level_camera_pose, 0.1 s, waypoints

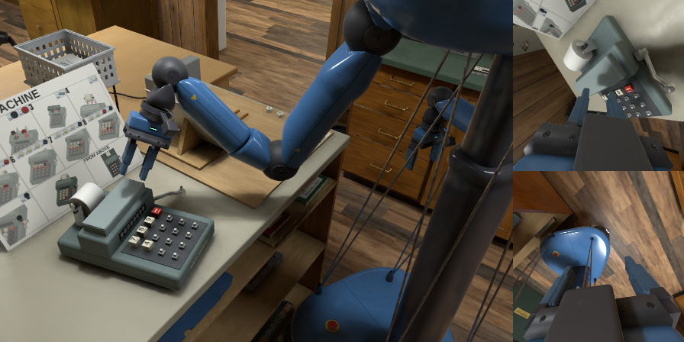R 552 866 1170, 0 100 0, 88 0 47, 94. L -252 622 782, -37 84 -40, 85 48 20, 34. Base. Camera 1636, 2 62 79, 100 -3 0
R638716543500600500588500547094 L437656446463584460585548520034 B500500500

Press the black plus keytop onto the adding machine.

R638716543500600500589500546094 L431651465456583464567556548034
